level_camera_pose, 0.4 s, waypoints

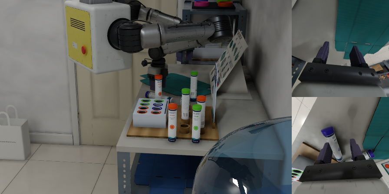R 55 608 1850, 0 100 1, 64 -1 77, 52. L 211 558 2188, -5 100 -3, -81 -6 -59, 59. Base. Camera 1528, 0 34 94, 100 0 0
R514652712500600501564499577052 L553639797495600497419494441059 B500500500

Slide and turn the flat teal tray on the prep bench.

R516648735502600502573497568058 L560645785495600497420495440059
